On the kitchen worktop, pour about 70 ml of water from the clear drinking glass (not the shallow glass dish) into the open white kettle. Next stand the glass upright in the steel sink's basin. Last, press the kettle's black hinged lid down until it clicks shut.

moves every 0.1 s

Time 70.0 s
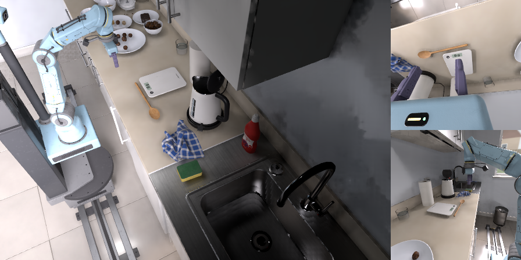C552 R405723528501600500453500588072e335713521

hold
R501500502499498500500
R502501506498496499500
R503503512497492499500
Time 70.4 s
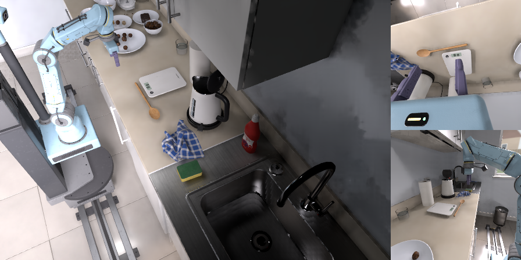C552 R405723530501600498449502586072e335713521

R505504518495487498500
R507505522494484498500
R507504522493483498500
R508504522493483498500
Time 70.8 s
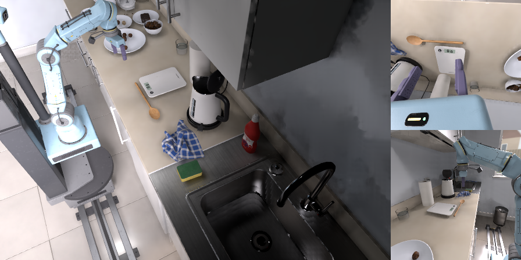C552 R408725539506599489430512571072e337714524

R508505522493483498500
R509505521493483497500
R509504522494483497500
R509504522494483498500
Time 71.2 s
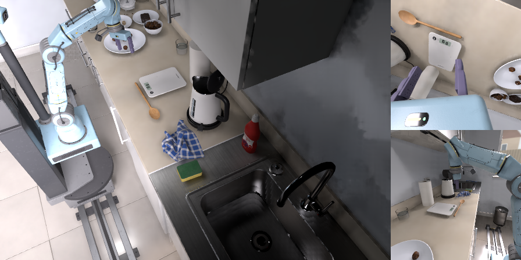C552 R413727549513597481415521549072e340714527

R510505521493483498500
R510504521493483497500
R510504521493483498500
R510504521493483498500
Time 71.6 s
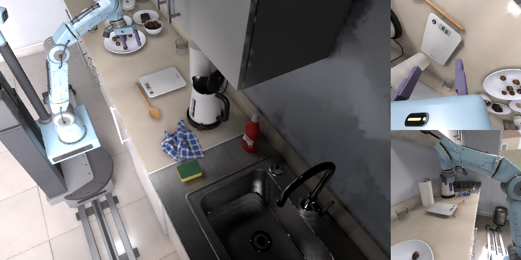C552 R417729558521594475406527523072e344716531

R511503520494483497500
R512504520494483497500
R513505520493483498500
R513506519493483498500
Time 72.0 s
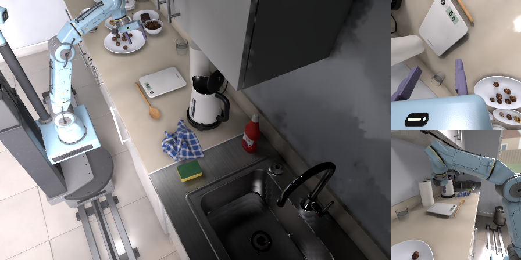C552 R423731566531591472405531495072e347717535

R514506519493483498500
R515507518493483498500
R516510517494483497500
R516510516494482497500
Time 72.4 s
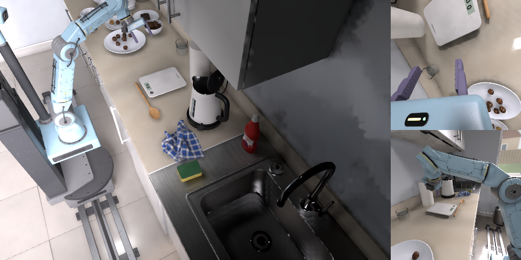C552 R429734574542587473411533467072e351719538

R517512515493483498500
R519514515493483498500
R519513515494483497500
R520513514494483497500
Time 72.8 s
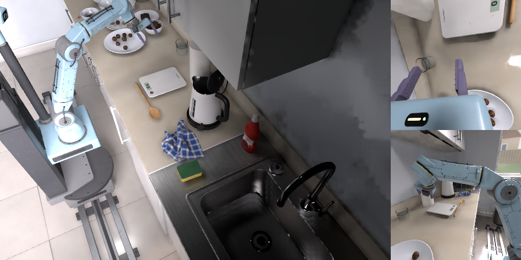C552 R438740581551582475424530442072e354720540

R520514514494483498500
R520514515493483498500
R520514515493483497500
R521513515494483497500
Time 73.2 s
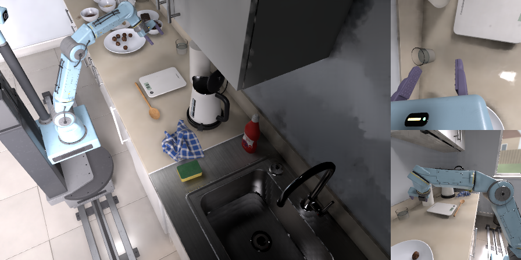C552 R447746587560578481443525422072e358722541

R521512515494482498500
R521513517493483498500
R521513517493483497500
R521514517494483497500
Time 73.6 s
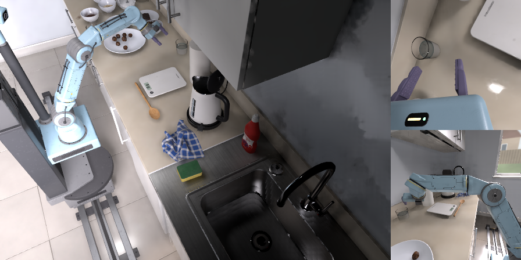C552 R456752594566575490466517408072e364725543

R521513517494483498500
R522513518493482498500
R522513519493482498500
R521512518494483497500e520513503
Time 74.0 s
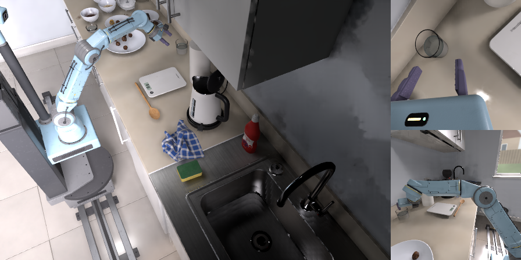C552 R466757602569572499491507401072e372730546

R521512518494483497500e521514503
R518510515495486498500
R512507511497491499500
R506504506498495499500
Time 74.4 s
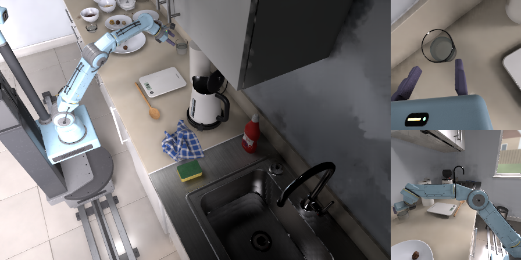C552 R473761608570571507509501400072e379735547

hold
hold
hold
hold
R503504500
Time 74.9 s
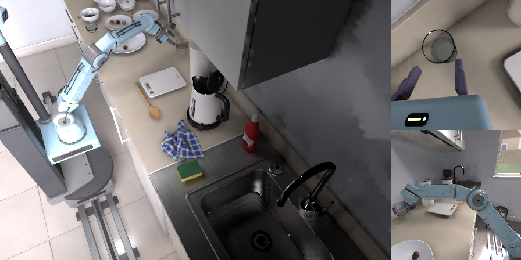C552 R473761608571570508511500401072e379736547

R506508500
R511515501
R514519501
R515520502
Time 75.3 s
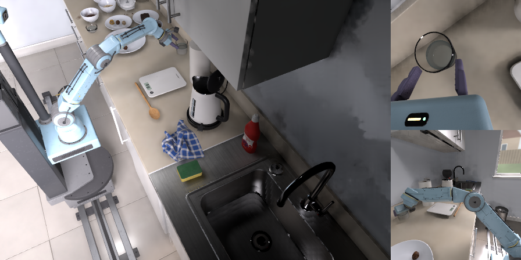C552 R478768608570571507510500401072e383739548

R515516502
R513513502
R511511501
R508509501
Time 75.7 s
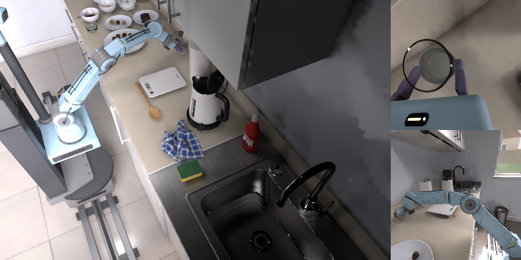C552 R483774609570571507510500401072e387744550

R507506501500500500486
R504504502
R501502502
hold
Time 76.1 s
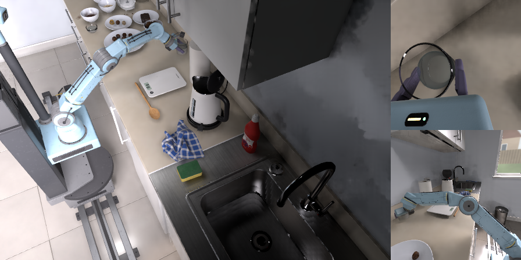C552 R485775609570571507510500401068e389745551

hold
hold
hold
R500499501
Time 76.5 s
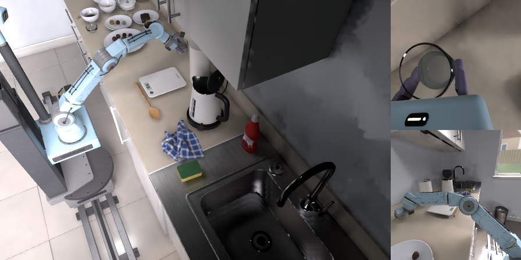C552 R485775609570571507510500401068e389745551

R500496501e501497499
R500491500e501491499
R500485499e500485499
R500481500e500482499
